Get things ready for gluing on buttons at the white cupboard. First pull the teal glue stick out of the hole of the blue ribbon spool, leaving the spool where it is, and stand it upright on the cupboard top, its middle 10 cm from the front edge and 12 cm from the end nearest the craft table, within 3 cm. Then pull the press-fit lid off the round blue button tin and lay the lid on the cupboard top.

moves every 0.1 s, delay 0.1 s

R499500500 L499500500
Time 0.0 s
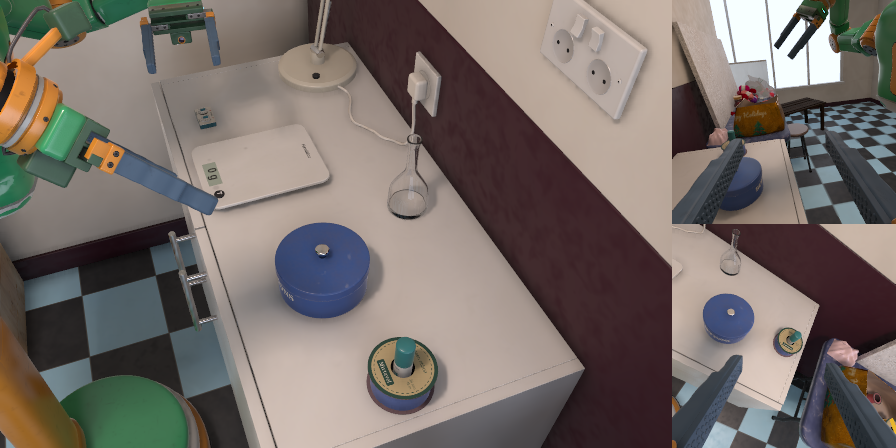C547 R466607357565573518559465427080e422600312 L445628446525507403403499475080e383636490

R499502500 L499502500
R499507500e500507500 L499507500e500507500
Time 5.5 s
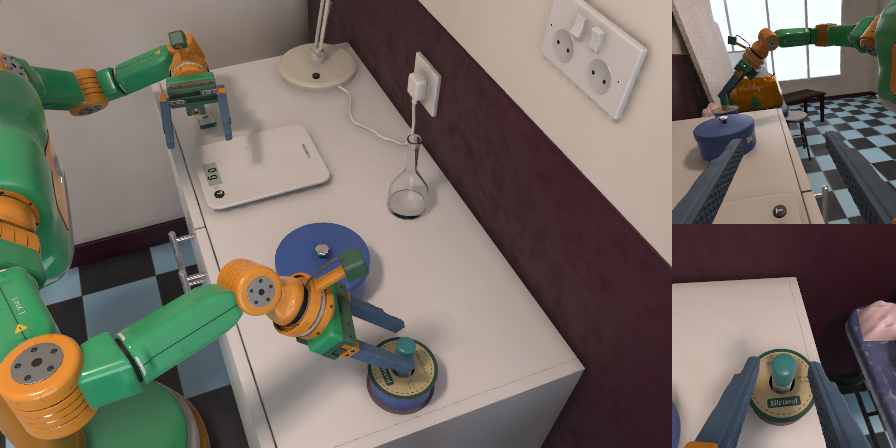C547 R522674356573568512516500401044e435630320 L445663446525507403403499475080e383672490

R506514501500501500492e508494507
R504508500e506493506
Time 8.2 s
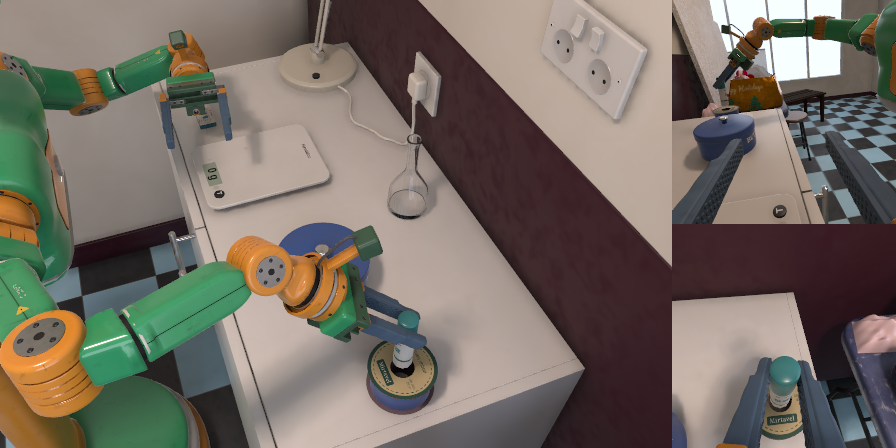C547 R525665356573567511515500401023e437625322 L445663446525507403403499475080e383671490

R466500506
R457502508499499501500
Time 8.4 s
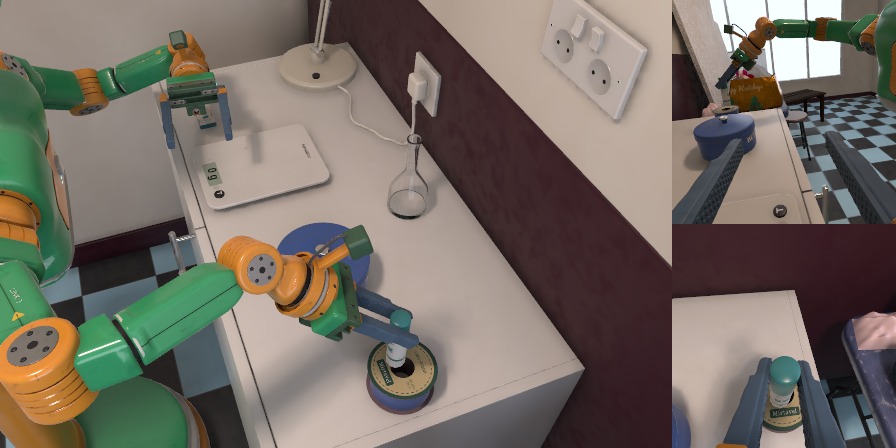C547 R521665357573567511515500401023e435626320 L446663446524507403403499475080e383671490

R454509509
R458517508
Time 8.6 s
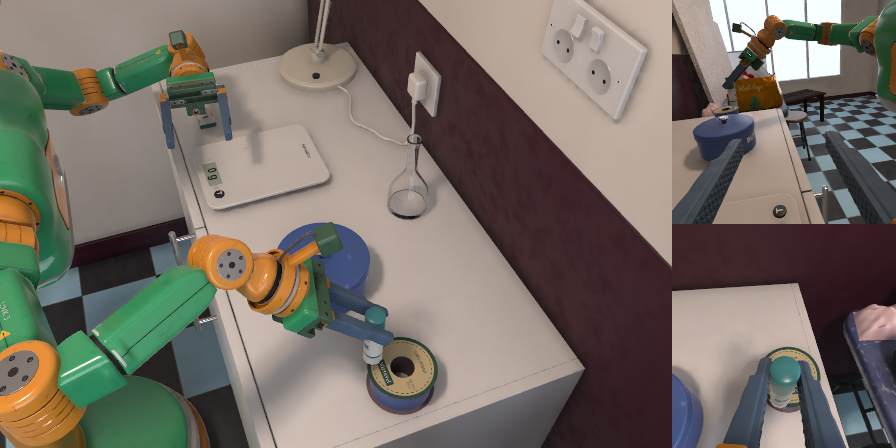C547 R513665358574567511515500401023e431631317 L445663446524507403403499475080e383671490

R472524505
R487526502
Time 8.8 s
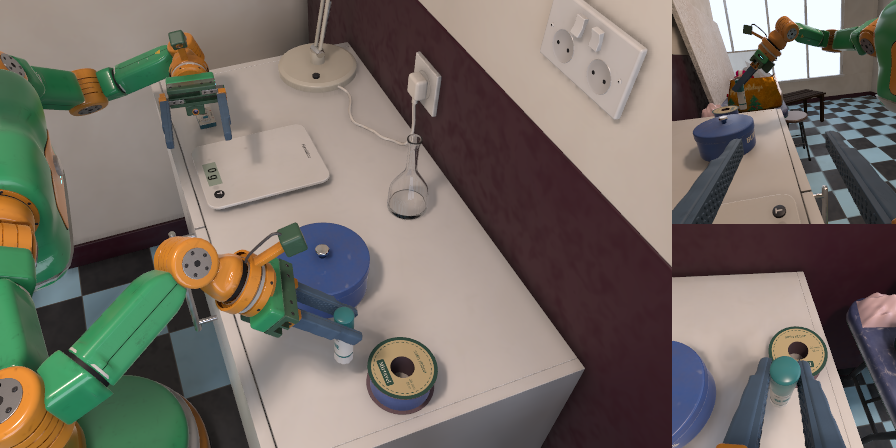C547 R504668360574567511515500401023e428637315 L445663446524507403403499475080e383671490

R496523501
R498516501
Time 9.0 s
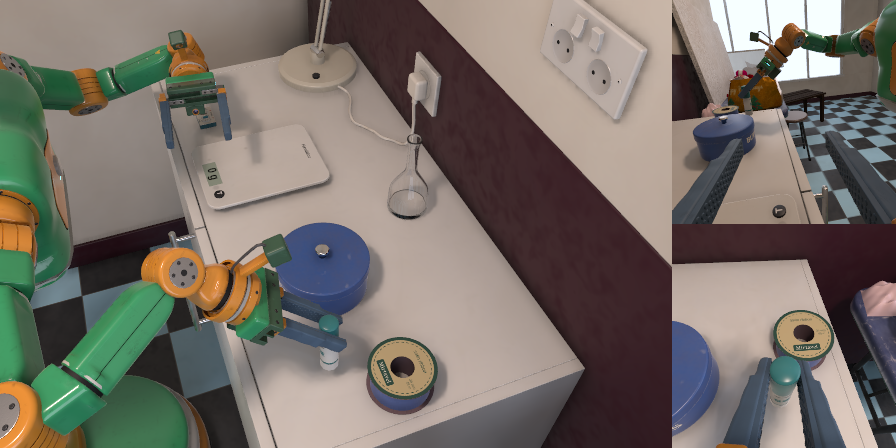C547 R501673360573567511516500401023e426641314 L445663446524507403403499475080e383671490

R498508500
hold
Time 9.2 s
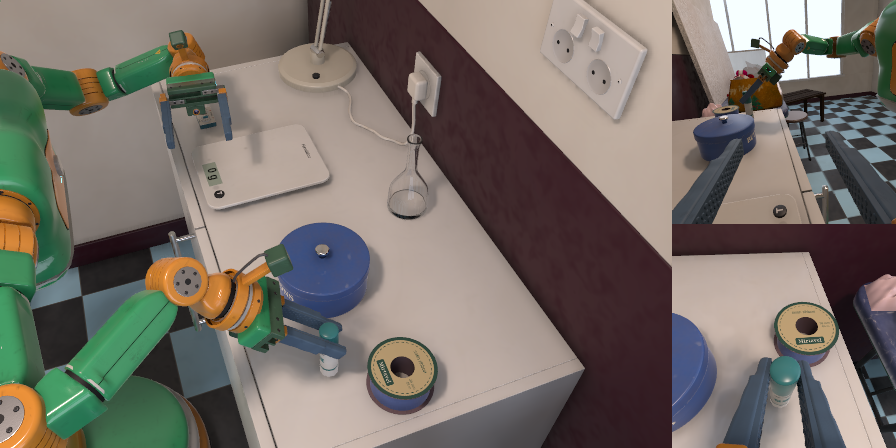C547 R501677360573568511516500401023e426641314 L446663446525507403403499475080e383671490

R498500500
hold
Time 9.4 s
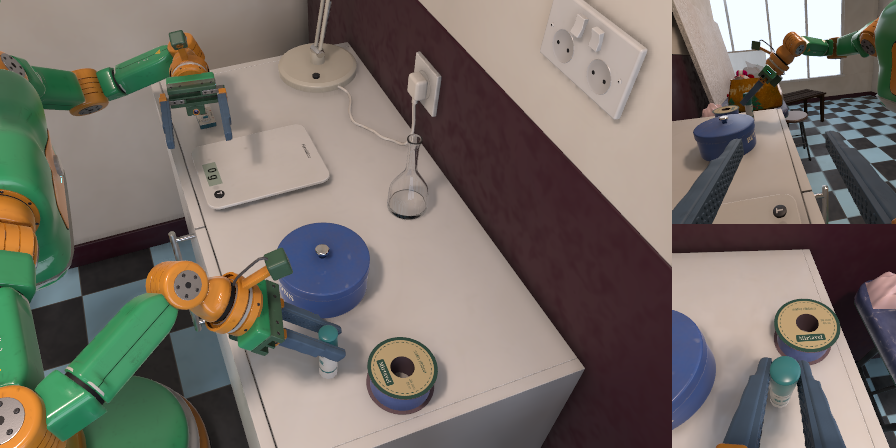C547 R501678360573568512516500401023e425642314 L445663446525507403403499475080e383671490

hold
R499501500
R499503500
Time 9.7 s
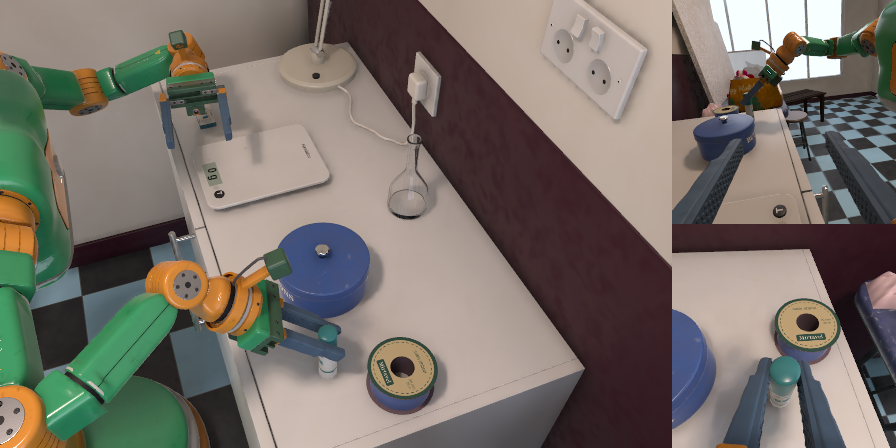C547 R501678360573568512516500401023e425642314 L445663446525507403403499475080e383671490

R499504500
R499504500
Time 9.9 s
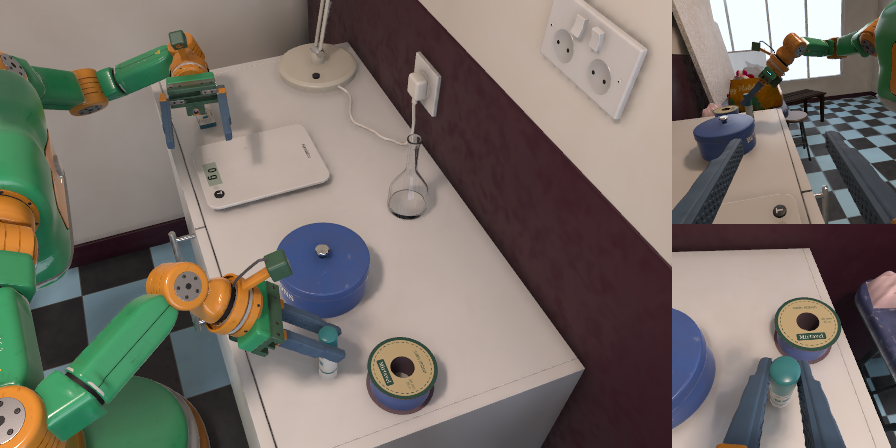C547 R501679360573568512516500401023e425642314 L445663446525507403403499475080e383671490

R499500500
hold
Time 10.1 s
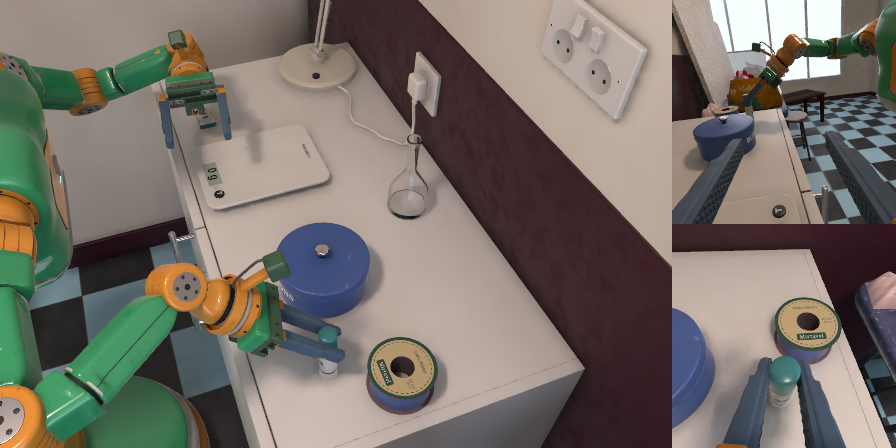C547 R501679360573567511516499401023e425642314 L445663446525507403403499475080e383671490

hold
hold
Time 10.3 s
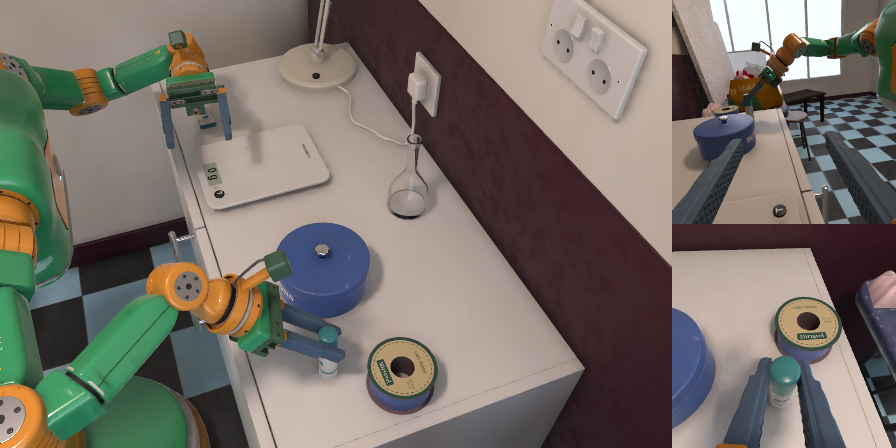C547 R501679360573568512516500401023e425642314 L445663446525507403403499475080e383671490

hold
hold
R499500499500500500528
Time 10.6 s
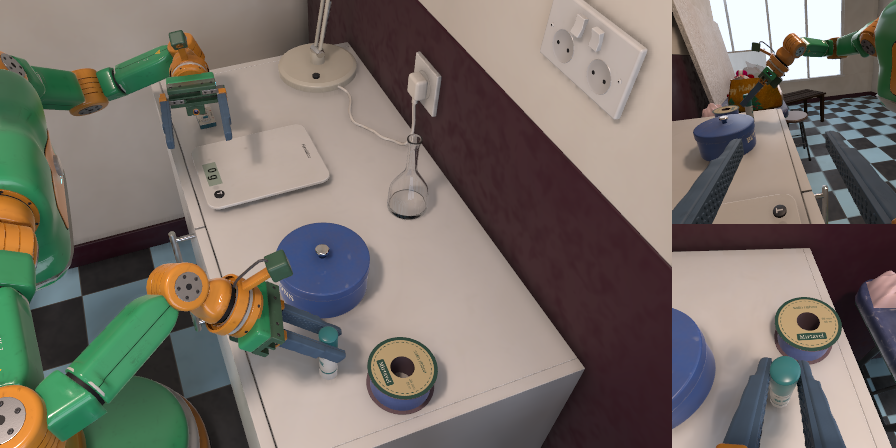C547 R501679360573567512516500401023e425642314 L445663446525507403403499475080e383671490

hold
hold
